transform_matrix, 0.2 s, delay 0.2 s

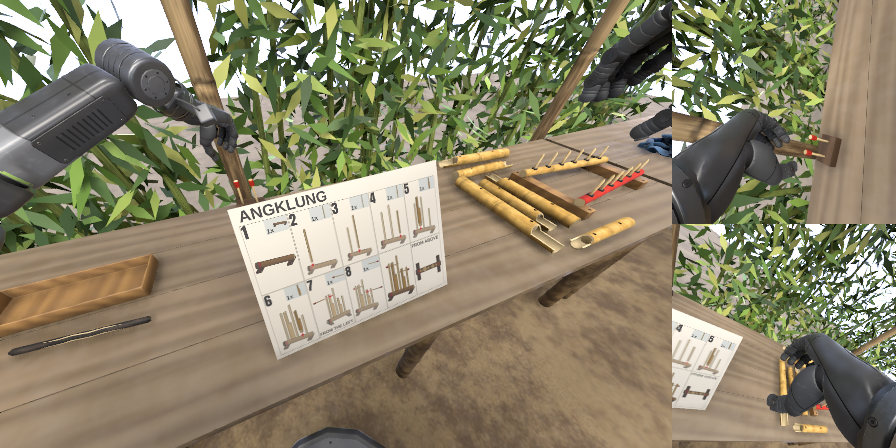R 461 -299 412, 25 5 -97, 95 16 26, 58, tips 15 10 124, 21 83 125, 4 83 125, -12 83 121, -28 86 109. L 675 321 250, 20 24 -95, -92 39 -9, 30, tips 15 -24 125, 21 -69 125, 4 -70 125, -13 -70 121, -27 -72 110. Base. Camera 165 5 490, 73 5 -68, 6 -100 -1
right matrix: -0.172 0.952 0.253 0.461 0.985 0.164 0.052 -0.299 0.008 0.258 -0.966 0.412; gripper: 0.058; thumb: 0.015 0.010 0.124; index: 0.021 0.083 0.125; middle: 0.004 0.083 0.125; ring: -0.012 0.083 0.121; little: -0.028 0.086 0.109
left matrix: -0.350 -0.916 0.199 0.675 -0.887 0.392 0.245 0.321 -0.302 -0.090 -0.949 0.250; gripper: 0.030; thumb: 0.015 -0.024 0.125; index: 0.021 -0.069 0.125; middle: 0.004 -0.070 0.125; ring: -0.013 -0.070 0.121; little: -0.027 -0.072 0.110
base: 0.000 0.000 0.000

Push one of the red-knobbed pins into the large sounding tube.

right matrix: -0.172 0.952 0.253 0.461 0.985 0.164 0.053 -0.300 0.009 0.258 -0.966 0.412; middle: 0.004 0.084 0.125
left matrix: -0.401 -0.894 0.201 0.741 -0.830 0.448 0.333 0.328 -0.388 -0.033 -0.921 0.190; middle: 0.004 -0.069 0.125; little: -0.028 -0.072 0.110
